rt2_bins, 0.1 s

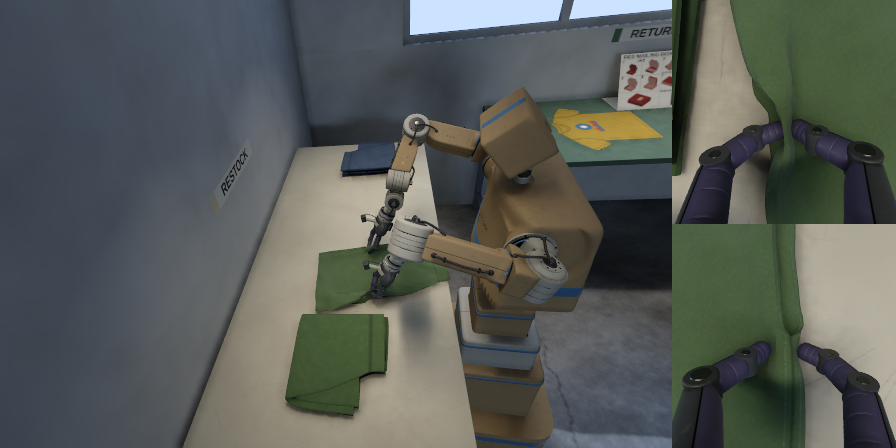R 474 -125 818, 40 13 -91, 18 -98 -6, 22, tips 0 -20 146, 0 19 147. L 439 99 818, 43 4 -90, 21 -98 6, 1, tips 0 13 142, 0 -5 141. Base. Camera 307 896 1790, 21 -75 -63, -98 -18 -11

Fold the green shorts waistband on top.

0 128 128 128 128 128 128 255 128 133 126 128 120 124 128 128 128 128 128 128 255 128 129 129 128 126 129 128 128 128
